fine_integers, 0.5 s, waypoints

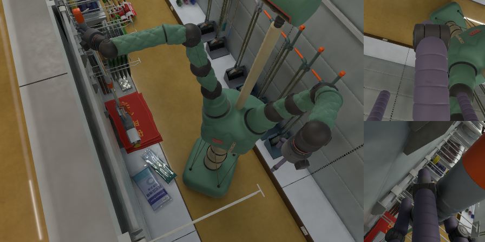R 165 -810 662, -42 -84 -33, -52 -7 85, 44. L 431 179 663, 0 0 -100, 0 -100 0, 102. Camera 871 -97 1564, -44 -12 -89, -36 93 5
16486,-80978,66152,17121,-8420,-64,4415,43090,17907,66325,-31400,2,37,10200

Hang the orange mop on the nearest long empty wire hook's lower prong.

9237,-71927,68031,17716,-7837,-547,3404,43047,17974,66320,-31416,6,10,10200
